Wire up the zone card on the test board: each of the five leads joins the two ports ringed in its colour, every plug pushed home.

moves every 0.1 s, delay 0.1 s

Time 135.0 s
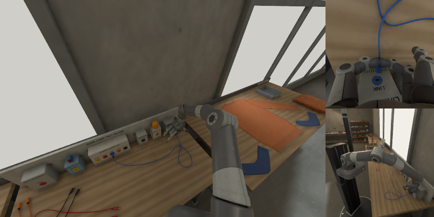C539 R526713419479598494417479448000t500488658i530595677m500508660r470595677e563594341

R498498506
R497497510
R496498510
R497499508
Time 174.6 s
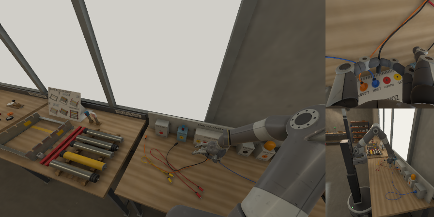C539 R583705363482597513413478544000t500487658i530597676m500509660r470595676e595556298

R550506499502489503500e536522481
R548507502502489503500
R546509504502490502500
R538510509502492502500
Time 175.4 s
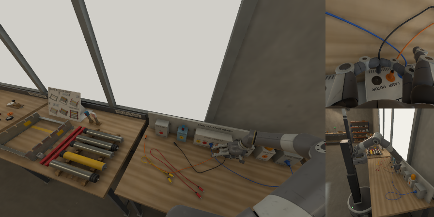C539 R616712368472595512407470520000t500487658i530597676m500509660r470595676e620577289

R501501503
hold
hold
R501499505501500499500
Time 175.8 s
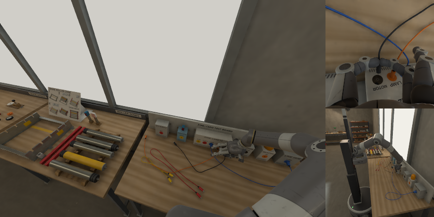C539 R616713370473595512407471520000t500487658i530597676m500509660r470595676e620579291

R503499509
R503500510
R502500509500501500500
R502500508
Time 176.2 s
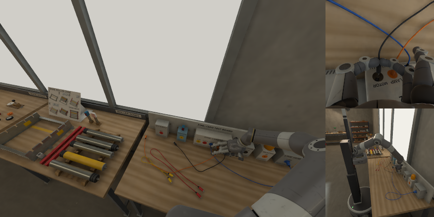C539 R617713373473595513406471520000t500487658i530597676m500509660r470597675e620580293

R502500505
R501500503
hold
R501497501
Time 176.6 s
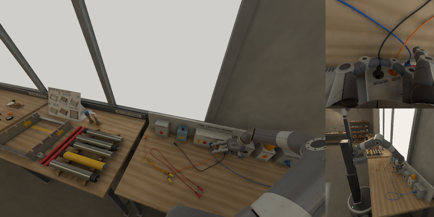C539 R618712375473595513407471520000t500487658i530597676m500509660r470597675e620581294

R501495501
R501494501
R501493502
R501494502
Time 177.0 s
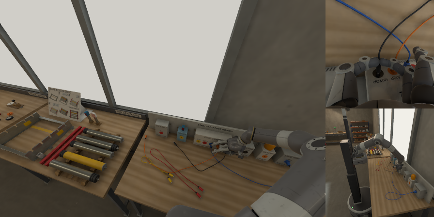C539 R618711375473595513407471521000t500487658i530597676m500509660r470595675e620580294

hold
hold
hold
hold
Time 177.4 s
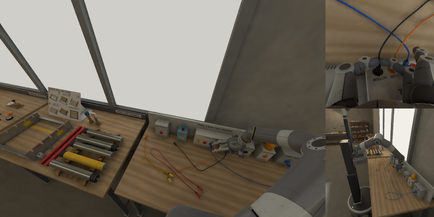C539 R618710375473596512407471521000t500487658i530597676m500509660r470595675e619580293

hold
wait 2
R500499502
R501500503
R502499505
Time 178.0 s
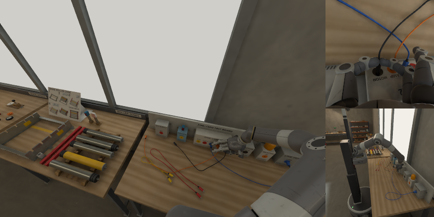C539 R618710375473596512407471521000t500487658i530597676m500509660r470595675e619580294

R502499506
R502499508
R502498509
R502498508
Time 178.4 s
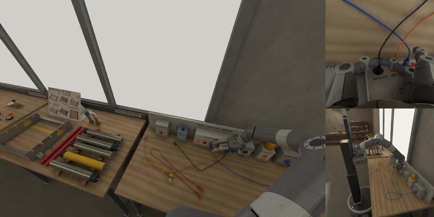C539 R618710377473595512407471521000t500487658i530597676m500509660r470595675e619581295

hold
hold
R501498503
R501499501
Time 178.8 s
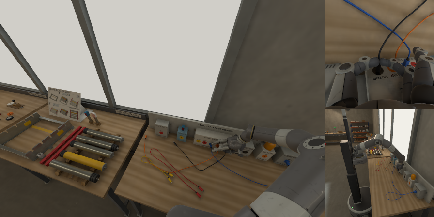C539 R618710377473595512407471521000t500487658i530597676m500509660r470595675e619581295

R500499500t500506496i500507496m500491494r500507497
Rt500498499i500519488m500502498r500516492
Rt500493500i500520487m500509500r500522487
Rt500492500i500516489m500510500
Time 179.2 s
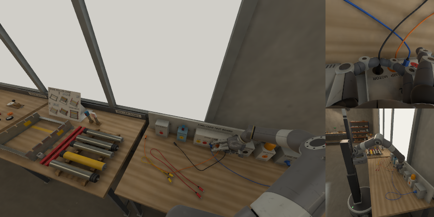C539 R618710377473596513407471521001t500486658i530608669m500510659r470606671e619580294

Rt500492500i500513490m500509501r500515489
Rt500495500m500504500
Rt500498500m500501500r500506495
R500499499
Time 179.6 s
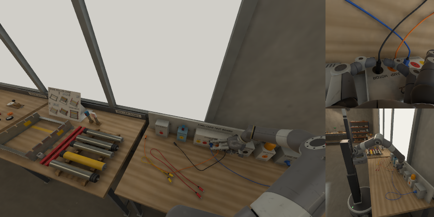C539 R618710377473596513407471521018t500478658i530624658m500519660r470624658e619580294

R502493497t500501500
R503486495
R499482491500499500500
R492482490
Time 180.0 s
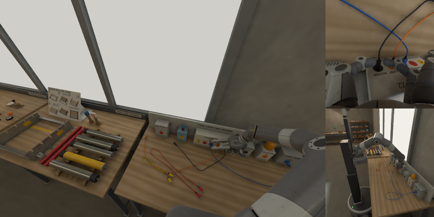C539 R619706375473596513406471521017t500479658i530624657m500519660r470624657e619578293

R478484493500497499500
R466486498501495498500
R457489502501494497500
R452492505501493497500
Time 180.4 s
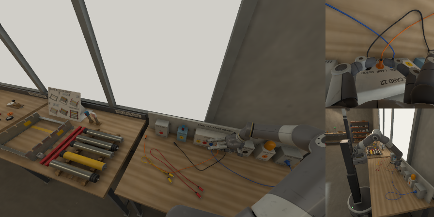C539 R608699373475596513405473515017t500479658i530624657m500519660r470625657e614569290

R451494508501494498500
R452495509501494498500
R452495509501494498500
R452496509501494498500
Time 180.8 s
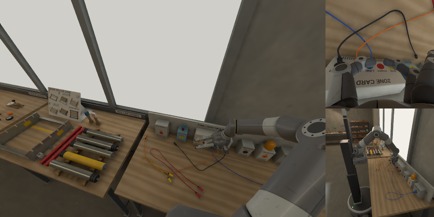C539 R586697376478597512403477505017t500479658i530624657m500519660r470625657e605562295

R452497510501494498500
R452498511502494498500
R452498511502494498500
R452498511502494498500
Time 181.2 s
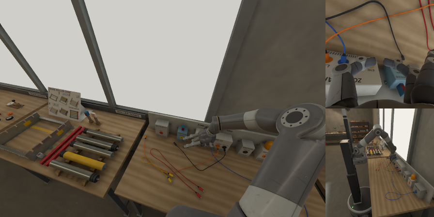C539 R565696381480597512402481496017t500479658i530624657m500519660r470625657e594559303

R453499513502494498500
R453499513502493498500
R453500514502493498500
R455501515502494498500
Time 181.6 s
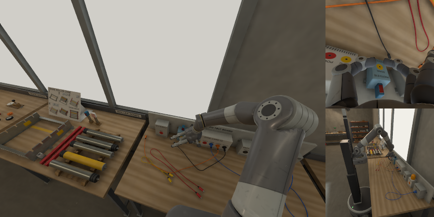C539 R544695387482598513402484485017t500479658i530624657m500519660r470625657e582558311

R460503516502494498500
R467505517502495498500
R480507517502497499500
R491508516
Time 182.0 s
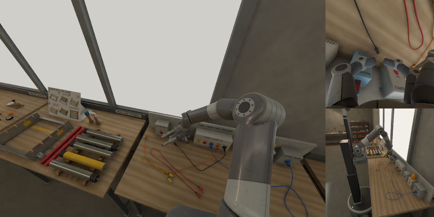C539 R527697394484598514403488477017t500479658i530624657m500519660r470625657e571561320

R498505510501499500500
hold
hold
hold
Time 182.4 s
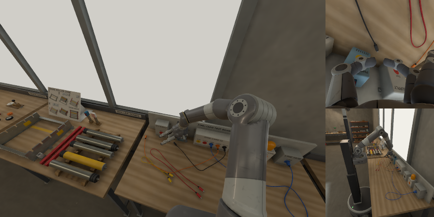C539 R526699398484598515404488476017t500479658i530624657m500519660r470625657e569564323

hold
hold
R502511500500501500500
R504522500
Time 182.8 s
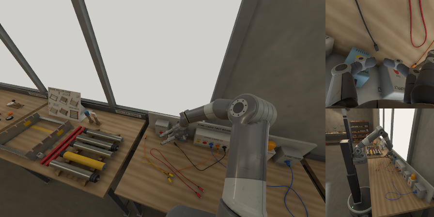C539 R526699398484598515404488476017t500479658i530625657m500519660r470625657e569564323

R504528501499501500500
R504528501
R503530500500501500500
R502530499
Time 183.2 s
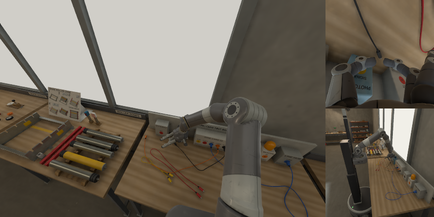C539 R528712398485598514403488478017t500479658i530625657m500519660r470625657e569570328

R501525500500501500500
R500518500
R500512499
R500507499
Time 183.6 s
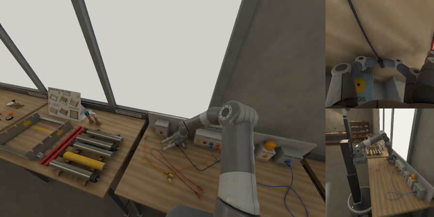C539 R528722398485598514403488479017t500479658i530625657m500519660r470625657e568577332

R500503500
R500503500
Rt500499501
hold
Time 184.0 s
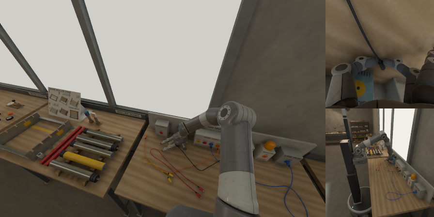C539 R529723398485598514403488479016t500480656i530625657m500519660r470625657e568578333

Rt500502502m500496500
Rt500503502m500495500
hold
Rt500503501m500495500
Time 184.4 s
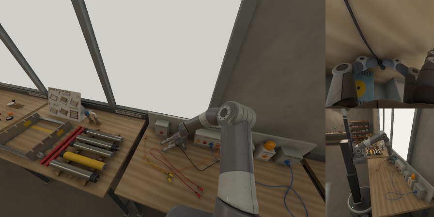C539 R529723398485598514403488479010t500482657i530625657m500516660r470625657e567578333

Rt500503501m500501500
Rm500501500
Rt500503501
Rt500503501
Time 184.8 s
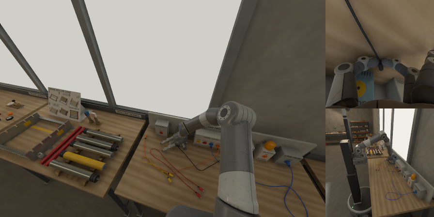C539 R529723398485598514403488479007t500485657i530625657m500515660r470625657e568578333

Rt500503501
Rt500499500m500496498
Rt500502498i500496503m500490495r500497503
Rt500505497i500493506m500486493r500492506
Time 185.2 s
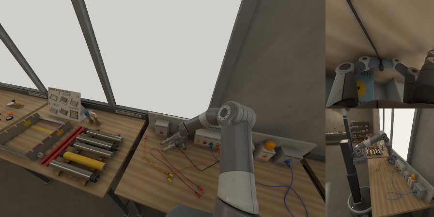C539 R529723398485598514403488479004t500487657i530624657m500514659r470625657e568579333

Ri500493506m500490495r500491508
R500497499i500492506m500491496r500492506
R499493499t500506498i500492506m500490495r500492506
R499487498i500492506m500490495r500492506
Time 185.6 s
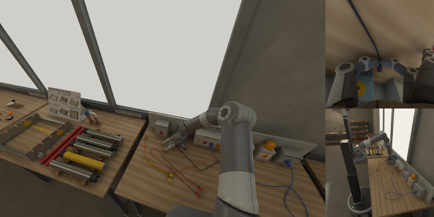C539 R529723398485598514403488479000t500488656i530615665m500511658r470615665e568578333

R499482495t500503499i500492505m500494498r500492505
R499480494i500492505m500495498r500493505
R499481495i500494504r500496503
R499489497t500502499i500495502m500496498r500499501
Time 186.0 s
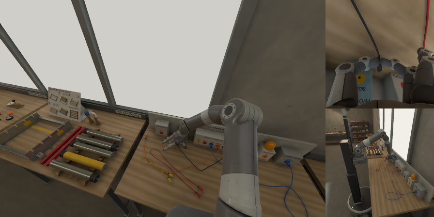C539 R528715396485598514403488479000t500488657i530606671m500511659r470606671e568573330

Ri500499500r500505496
Ri500501499r500507495
hold
R500498499
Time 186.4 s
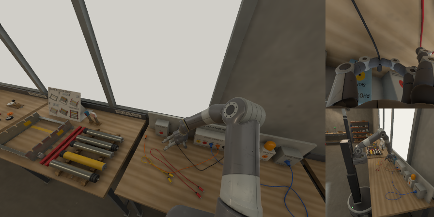C539 R528713395485598514403488479000t500487657i530604672m500511659r470607671e568571328

R501491493
R505483487
R518481481500502501500
R532485477500504501500
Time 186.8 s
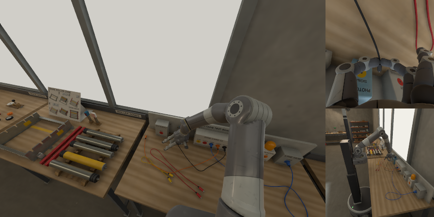C539 R530708391485598514403488479000t500487657i530605671m500511659r470609670e569567325

R546490476499505501500i500501499r500505496
R554493475499506502500i500502499
R559496475499507502500
R561497477499506501500
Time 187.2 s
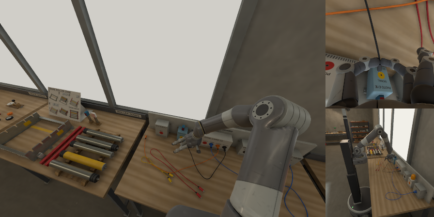C539 R551704380484598515402486488000t500487657i530606671m500511659r470609669e581560314

R561499478499506501500
R561501479499506501500i500499500
R561502480499506501500
R562502480499506501500
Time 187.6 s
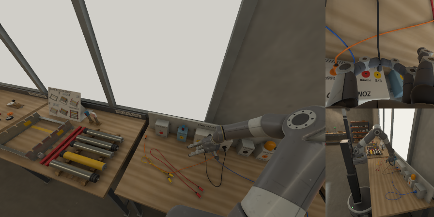C539 R578703371484597516401484497000t500487657i530606671m500511659r470609670e597559300

R562502481499506501500
R562503482500506501500
R562504483500506501500i500501499r500506496
R562504483499506501500i500502499
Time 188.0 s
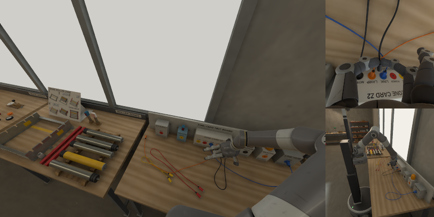C539 R605705362483597517402482506000t500487657i530606670m500511659r470609670e611563287

R562505485499506501500i500501500
R561506487500506501500
R557507490500506501500i500499501
R551508493500506500500r500501499
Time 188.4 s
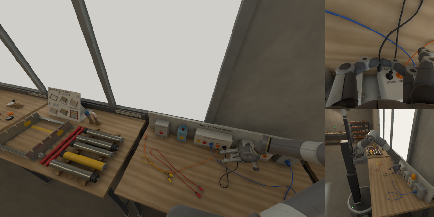C539 R633707356482597518403479515000t500487657i530607670m500511659r470614666e621571277

R542509500500505500500i500499501
R534510506500503500500
R522509511
R511508513i500501499
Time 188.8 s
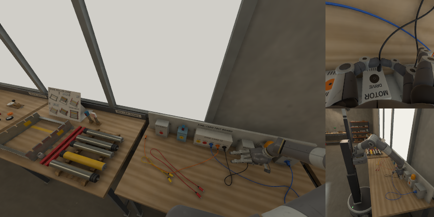C539 R650711356482597519405478521000t500487657i530607671m500511659r470611668e627580275

R504505509500501499500
hold
Ri500499500
Rr500503498
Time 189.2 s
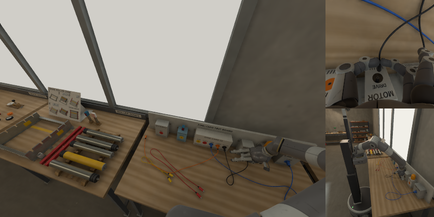C539 R652713359483597519405479522000t500487657i530607670m500511659r470611668e628584278

R500499501
R503496504
R505493508499499499500
R504495509
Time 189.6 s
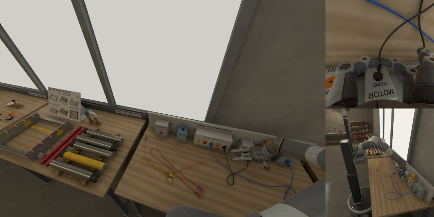C539 R653712361483597519405479521000t500487657i530606670m500511659r470613667e628584279

R502498508
R502500506
R502500504
R500499504
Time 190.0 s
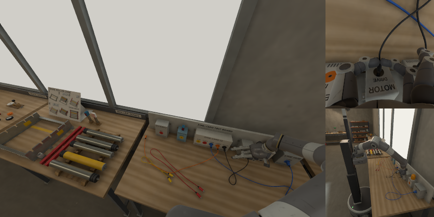C539 R654711364483597518404480521000t500487657i530606670m500511659r470614666e628585282

R499497504
Rt500503499i500497502m500495498r500499501
Rt500504498i500496503m500494497r500498501
Ri500495503
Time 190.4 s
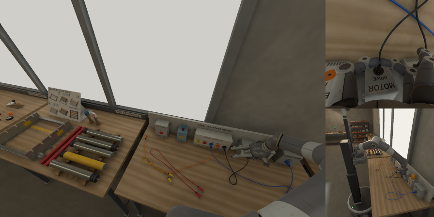C539 R654710365484597518404480521000t500487658i530605671m500511659r470613667e627585282

Rt500505497m500493496r500499501
Rt500506497i500499500m500492496r500496502
R499500503i500501499r500496502
R499500504t500507496m500491495r500498501
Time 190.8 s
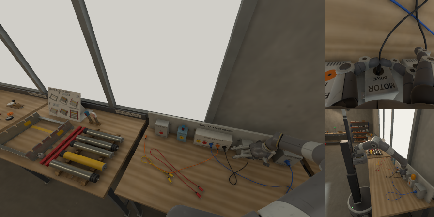C539 R654710365484597518404480521000t500487658i530601673m500511660r470609669e627585282

R500499505m500490494r500496502
R500498507t500508496i500499501m500489494r500494503
R501498509
R502498511t500509495i500497502m500487493r500494503
